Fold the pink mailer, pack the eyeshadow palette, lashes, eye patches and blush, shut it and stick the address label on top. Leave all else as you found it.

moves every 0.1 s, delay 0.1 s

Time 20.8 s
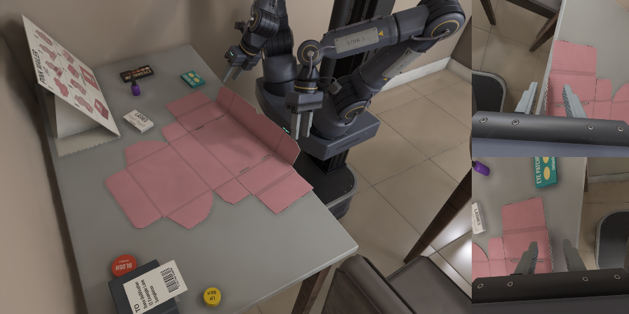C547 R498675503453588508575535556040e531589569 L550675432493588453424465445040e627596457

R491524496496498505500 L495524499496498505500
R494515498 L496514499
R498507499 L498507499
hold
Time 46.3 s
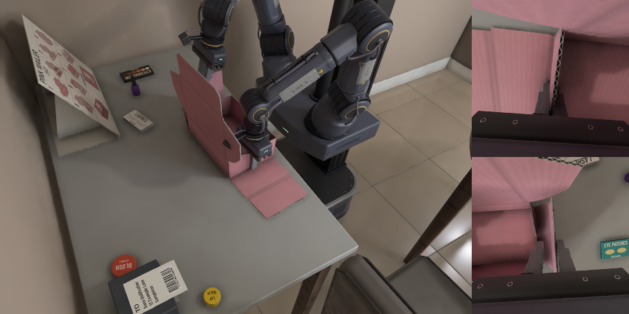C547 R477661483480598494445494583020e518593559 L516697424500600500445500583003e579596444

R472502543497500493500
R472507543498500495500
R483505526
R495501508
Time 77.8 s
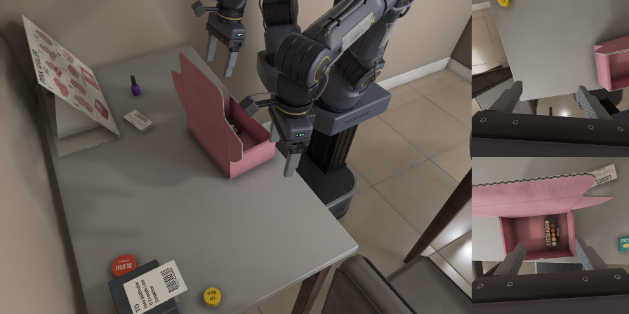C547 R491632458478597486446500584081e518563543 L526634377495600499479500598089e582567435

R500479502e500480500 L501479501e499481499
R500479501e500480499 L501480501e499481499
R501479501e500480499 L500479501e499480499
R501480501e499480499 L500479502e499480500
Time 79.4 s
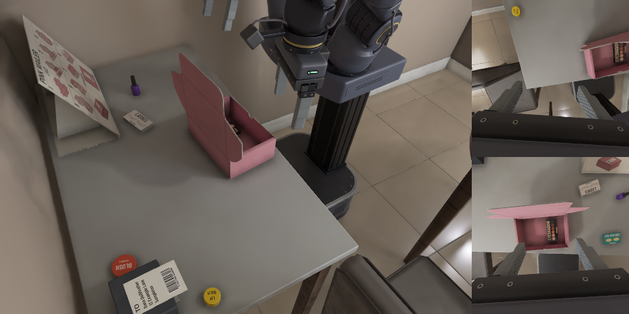C547 R491601458478597486446500584081e518530543 L526602377495600499479500598089e582534435

hold
hold
hold
B500502498
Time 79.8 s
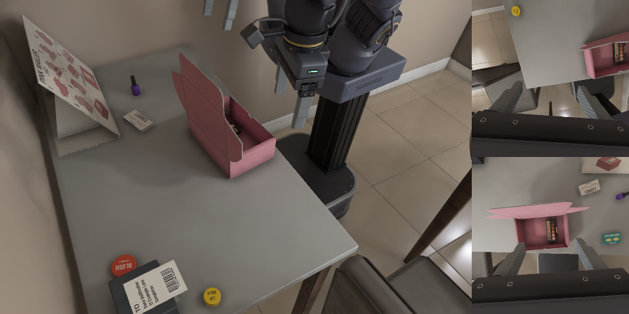C547 R491600458478597486446500584081e518530543 L526602377495600499479500598089e582534435

B502509490
B505520477
B508532464
B511543452
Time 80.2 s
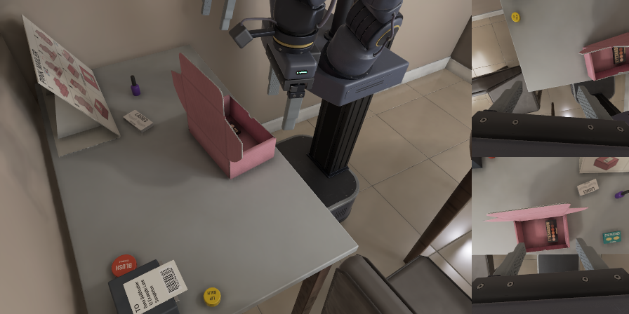C547 R490600458478597487450500587081e519530541 L520602375495600499484500599089e580534431

B513550443
B515556435
B516559432
B517562429
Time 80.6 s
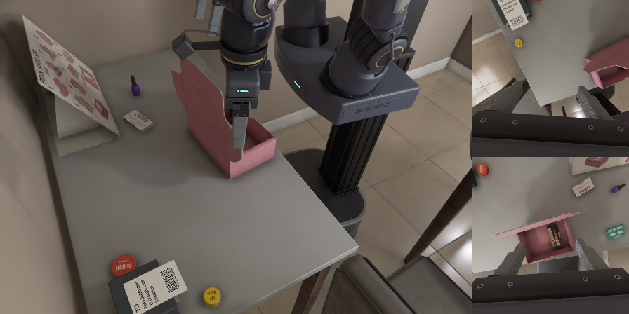C547 R484600452476597491467500594081e527530530 L499602365495600500502500600089e568534412

B516558433
B516556435
B513549443
B510541453
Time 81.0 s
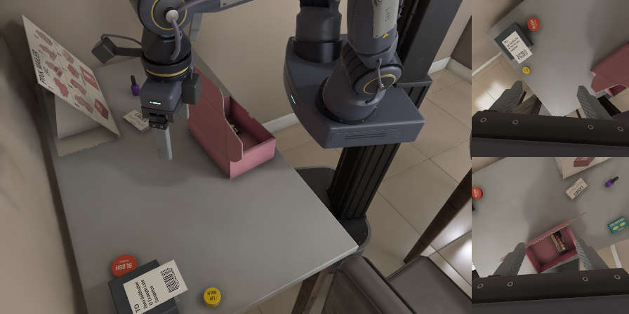C547 R476600448474597497486500599081e534530515 L473602360496600502522499597089e550534391

B508531465
B505519478
B502508490
hold
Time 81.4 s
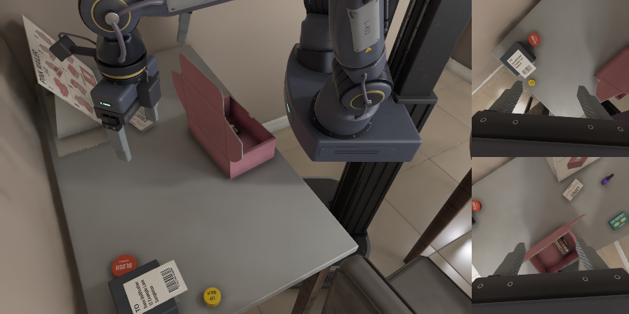C547 R471600447474597499496500600081e537529507 L461602359496600502532500595089e539533382

hold
hold
hold
hold
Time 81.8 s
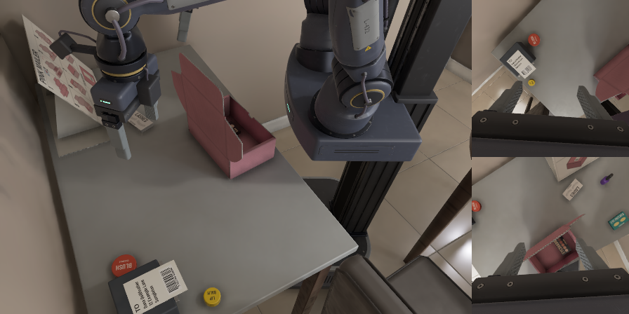C547 R472600447474597499496500600081e537530506 L461602360496600502531500595089e538534381

hold
hold
R483519499500506498500 L493523497500506500500
R464540496499512496500 L485547492499512499500
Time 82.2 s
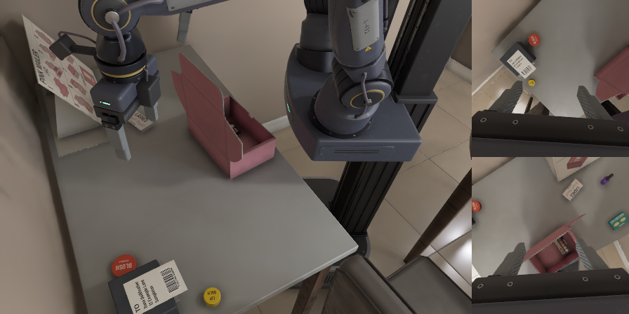C547 R471601447474597499497500600081e537529507 L461603359495600502533500595089e538534381

R456550496499515495500 L481558489499515499500
R459548501499515496500 L482555490500515500500
R463547506499515496500 L485553491500514500500
R464550511499515496500 L484554492499515500500
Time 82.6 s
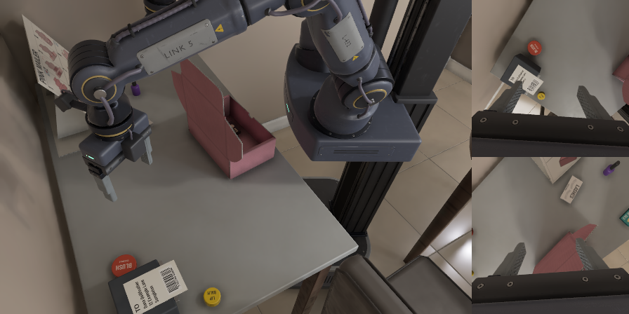C547 R452623446482598503519500598081e521540496 L452628355498600502553499585089e526542378

R466550516498515496500 L482554491498515500500
R468551522497515496500 L482555491499514500500
R472550527497515496500 L483555491499514500500
R475550531498515496500 L483555490499515500500
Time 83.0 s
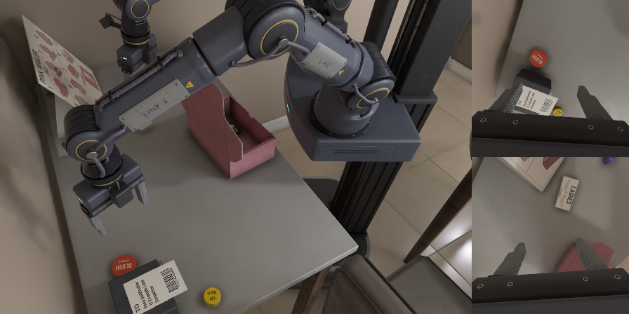C547 R438645454490599504541501591081e507556492 L444653351499600502570499571089e513556374

R477547532498514497500 L483554491499515500500
R478547533497514497500 L484550491499513500500
R479547535497514496500 L491530495499508500500
R482543534498513497500 L498508499
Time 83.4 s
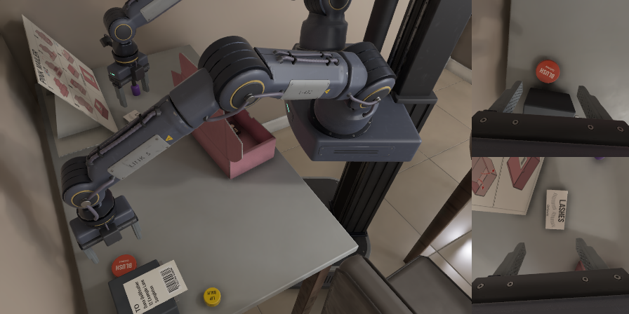C547 R427667468497600502560500580081e496574495 L437676346501600501583499555089e502577370

R491526522498508499500
R499507508
R501499500500500500500
R501499500
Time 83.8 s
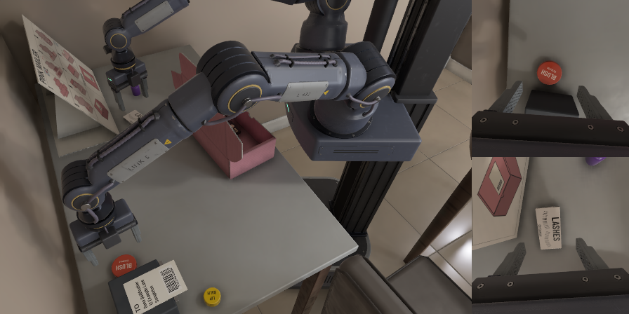C547 R423677475500600500568500573081e491585499 L437677346500600500584500554089e501579370

L501499501
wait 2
L501498501
R502499500
L501498502
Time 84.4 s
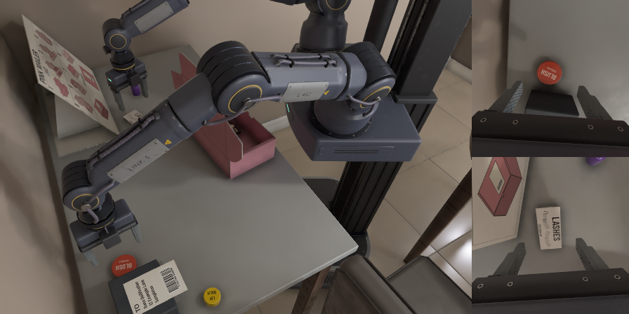C547 R423677475500600500568500573081e491586499 L437677346500600500584500555089e501579370

hold
hold
hold
R501517501 L501517500
R500535501500501500500 L501535500
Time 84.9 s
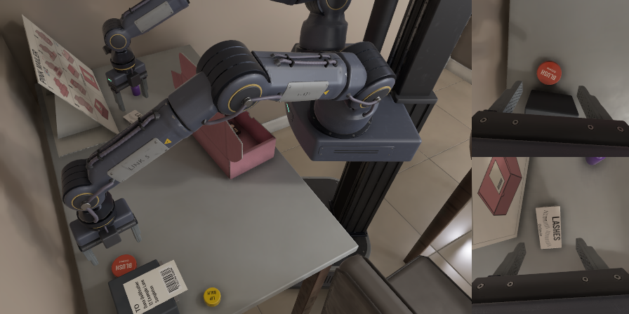C547 R423677475500600500568500573081e491586499 L436676346500600500584500555089e501579370

R499542501 L500542500
R500538500500501501460 L501537500500500501460
R501526500500501501460 L501525500500500501460
R501513501500501500460 L501512501499500501460
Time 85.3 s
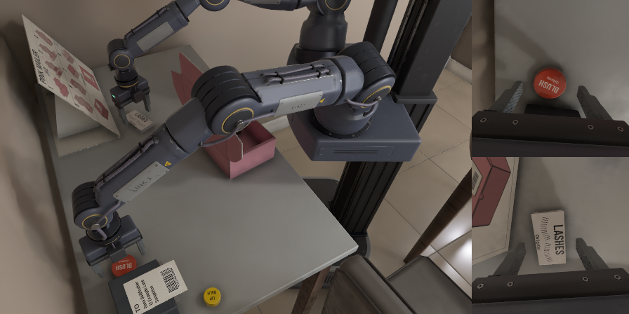C547 R423693475500600500569500573081e489598497 L436693346500600500584500555089e498591369

L501503501
R502500501499500500472 L502500501500500500472
hold
hold
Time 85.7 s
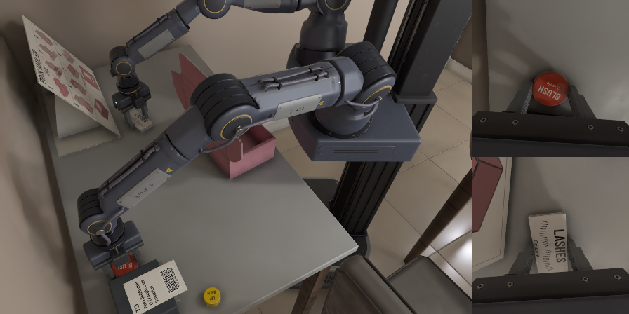C547 R423697475500600500569500572050e489602497 L436697346500600500584500554056e498593369

R502497501 L501497501
R502491501 L501491502
R504472503500499501500 L502474505
R508454507500498501500 L503459509500499500500
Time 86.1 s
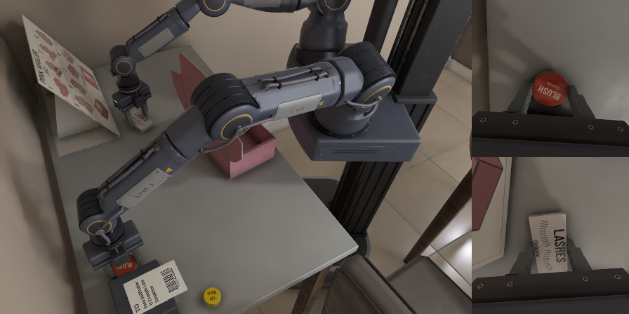C547 R423696475500600500569500572049e489600497 L436695346500600500584500555055e498592369

R516447515500494500500e509447519 L507455522500496500500
R525449522500488499500e514444526 L511460535500492499500
R530451527500485499500e519445529 L512464544500490499500
R532453528501485499500e524450529 L512468546500490500500
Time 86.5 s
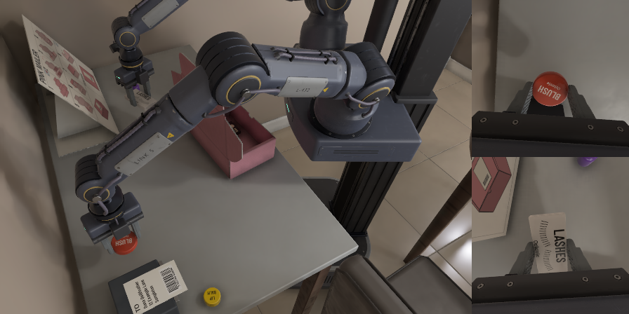C547 R429675481499600499562501579049e494576505 L439678355500600500580500560055e501574373

R534452528500485500500 L513469547500490500500
R536454527500485499500 L513469546500491500500
R540457523500484499500 L513469546500491499500
R545461517501484499500 L513469546500490499500
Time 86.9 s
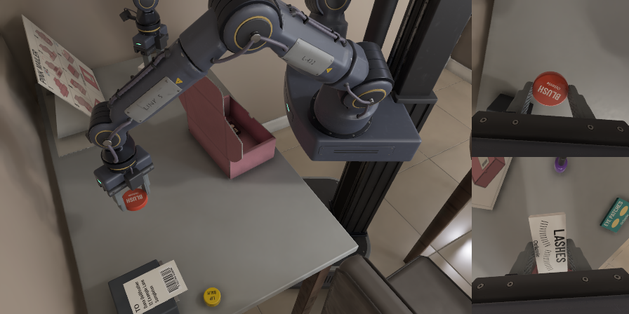C547 R444654492499600499542501591049e507554518 L444664375499600500570501571055e507557384

R553467508501483499500 L514468547501490500500
R557476498500482499500 L513471543501491500500
R560484489500482499500 L508482527
R560492481500484499500
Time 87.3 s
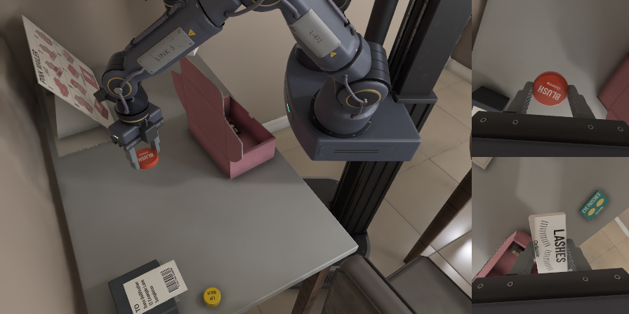C547 R466640496499600500518500598049e525538526 L450651395500600500559500581055e514546393

R556500474500485499500 L500500499500499500500
R553506468500484500500
R548513462500483500500
R540518457500483500500
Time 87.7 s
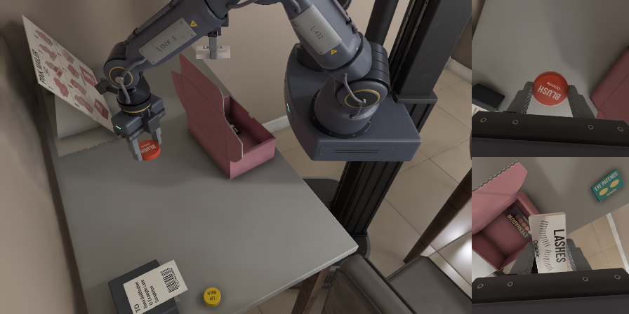C547 R491639485499600500493500600049e536531526 L451650397500600500557500582055e514545394

R530524453500483499500
R520528451500484500500
R512533448499484500500
R506534447499485500500
